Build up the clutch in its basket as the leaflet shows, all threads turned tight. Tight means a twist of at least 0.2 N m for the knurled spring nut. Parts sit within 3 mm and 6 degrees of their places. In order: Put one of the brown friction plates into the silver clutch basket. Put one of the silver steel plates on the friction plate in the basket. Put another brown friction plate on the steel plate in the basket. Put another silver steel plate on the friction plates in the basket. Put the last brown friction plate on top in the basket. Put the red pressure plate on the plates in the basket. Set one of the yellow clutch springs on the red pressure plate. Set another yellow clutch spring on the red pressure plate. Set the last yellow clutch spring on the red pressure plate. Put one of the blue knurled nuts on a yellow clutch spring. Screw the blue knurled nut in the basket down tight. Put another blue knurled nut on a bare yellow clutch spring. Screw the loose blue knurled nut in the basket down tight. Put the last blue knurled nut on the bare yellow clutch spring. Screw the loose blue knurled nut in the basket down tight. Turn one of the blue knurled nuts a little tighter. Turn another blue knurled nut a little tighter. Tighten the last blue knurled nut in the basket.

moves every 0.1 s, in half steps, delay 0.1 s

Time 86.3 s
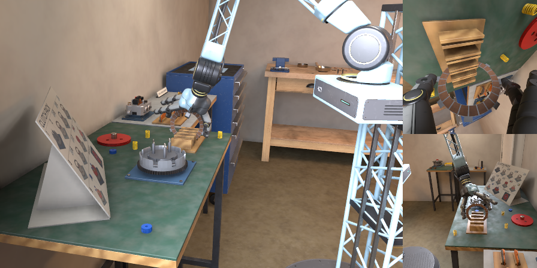C517 R487599613476581553410461518144t500414676i530621660m500581679r470621660e545437602

Rt500517504i500492506m500475504r500492506
Ri500492506r500492506
Ri500492506r500492505
Ri500492505m500474504r500492505
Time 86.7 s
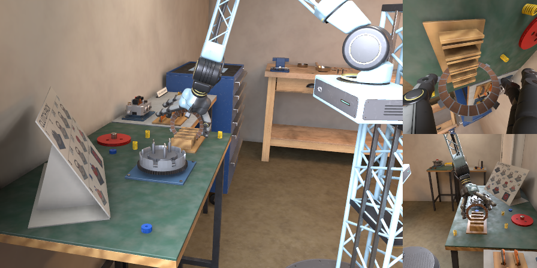C517 R487599612476582553410461518143t500415677i530612667m500581679r470611667e545437602

R500498500i500494504r500492505
R500494500i500497502r500492505
R500490503i500497502r500492504
R500486503i500498501r500493503e510492504
